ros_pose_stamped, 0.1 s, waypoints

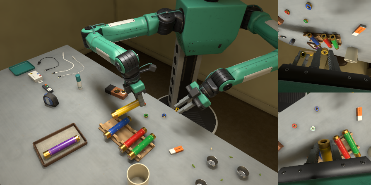R 506 -449 157, 5 24 -97, 95 28 12, 29. L 563 -289 148, 4 -77 -64, 97 18 -17, 20. Camera 1181 -557 793, -75 11 -65, 14 99 1
right_pose: {position: {x: 0.5064, y: -0.4494, z: 0.1565}, orientation: {x: -0.587, y: -0.799, z: -0.113, w: 0.055}}
right_gripper: {position: 0.0292}
left_pose: {position: {x: 0.5628, y: -0.2885, z: 0.1477}, orientation: {x: 0.550, y: 0.718, z: -0.326, w: 0.275}}
left_gripper: {position: 0.0200}

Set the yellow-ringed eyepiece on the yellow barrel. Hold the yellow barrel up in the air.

right_pose: {position: {x: 0.5177, y: -0.4282, z: 0.1654}, orientation: {x: -0.612, y: -0.776, z: -0.133, w: 0.072}}
right_gripper: {position: 0.0002}
left_pose: {position: {x: 0.5675, y: -0.2786, z: 0.1611}, orientation: {x: 0.539, y: 0.701, z: -0.363, w: 0.295}}
left_gripper: {position: 0.0000}
